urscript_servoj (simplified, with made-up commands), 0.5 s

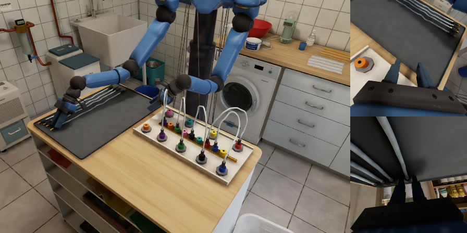R joints 34 40 60 7 -55 -11, 703 -613 27, 64 -31 -71, 43 90 -1, 21. L joints -32 24 96 35 -90 135, 494 -193 73, 4 -70 -71, -100 -6 0, 44. Torso joints 626. Base. Camera 1554 90 820, -79 -12 -60, -18 98 5
right: servoj([0.5999, 0.7034, 1.0389, 0.1292, -0.9675, -0.1879])
right: rq_move(198)
left: servoj([-0.5574, 0.4227, 1.6720, 0.6104, -1.5724, 2.3595])
left: rq_move(137)
set_torso([0.626])
set_base([0.000, 0.000, 0.0000])

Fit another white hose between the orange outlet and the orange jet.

right: servoj([0.5999, 0.7048, 1.0256, 0.1305, -0.9553, -0.1898])
right: rq_move(255)
set_base([0.000, 0.000, 0.0001])
